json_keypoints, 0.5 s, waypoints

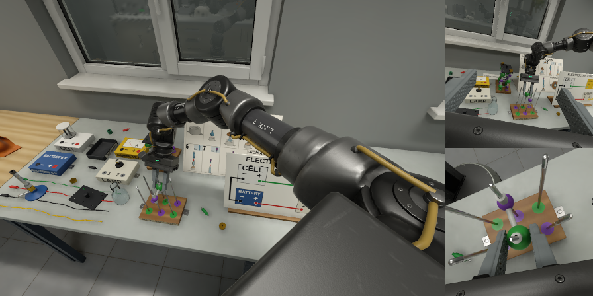R 598 -134 129, -29 42 -86, 84 55 -1, 30. L 510 319 454, 44 -89 -7, -90 -44 0, 110. Base. Head -38 44. Camera 115 -50 743, 57 -44 -69, -61 -79 0
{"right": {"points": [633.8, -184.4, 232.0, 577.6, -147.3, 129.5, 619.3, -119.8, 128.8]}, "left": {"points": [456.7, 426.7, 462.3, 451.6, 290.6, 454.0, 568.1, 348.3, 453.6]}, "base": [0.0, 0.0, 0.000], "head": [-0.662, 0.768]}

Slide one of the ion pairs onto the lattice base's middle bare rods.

{"right": {"points": [632.4, -183.2, 153.2, 572.4, -149.6, 50.2, 623.2, -116.1, 49.5]}, "left": {"points": [456.6, 426.9, 462.2, 451.5, 290.8, 454.0, 568.0, 348.5, 453.7]}, "base": [0.3, 0.0, 0.000], "head": [-0.660, 0.768]}
